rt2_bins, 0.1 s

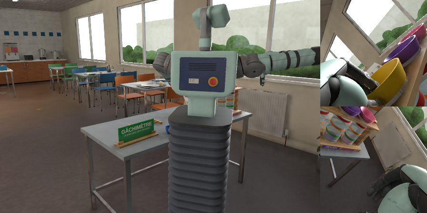R 414 -341 372, 0 0 -100, 100 0 0, 26, tips 13 21 104, 18 59 105, 3 59 105. L 660 -1 270, 57 -3 -82, -82 -12 -56, 4, tips 8 -31 104, 18 -46 106, 3 -50 106. Base. Camera -1268 -148 621, 93 29 -25, 29 -96 -1

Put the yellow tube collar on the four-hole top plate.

0 128 128 128 128 128 128 173 128 128 128 128 128 128 128 128 128 128 128 128 128 128 128 207 129 132 128 128 123 128 128 124 128 128 128 128
